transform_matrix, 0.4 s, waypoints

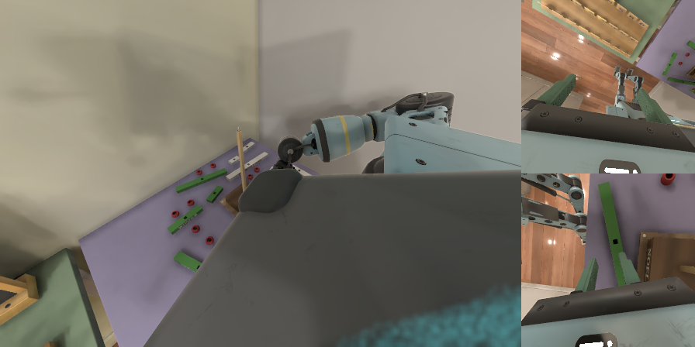R 258 -368 68, -2 47 -88, 100 3 0, 38. L 372 344 548, 0 0 -100, 0 -100 0, 110. Base. Head -63 45. Camera 152 -72 550, 32 -63 -71, -89 -46 0
right matrix: -0.022 1.000 -0.017 0.258 0.882 0.027 0.471 -0.368 0.471 -0.005 -0.882 0.068; gripper: 0.038
left matrix: 1.000 0.001 0.002 0.372 0.001 -1.000 0.000 0.344 0.002 0.000 -1.000 0.548; gripper: 0.110
base: 0.000 0.000 0.000
head: -1.095 0.783

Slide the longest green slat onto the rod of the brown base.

right matrix: -0.022 1.000 -0.017 0.275 0.882 0.027 0.471 -0.373 0.471 -0.005 -0.882 0.052; gripper: 0.039
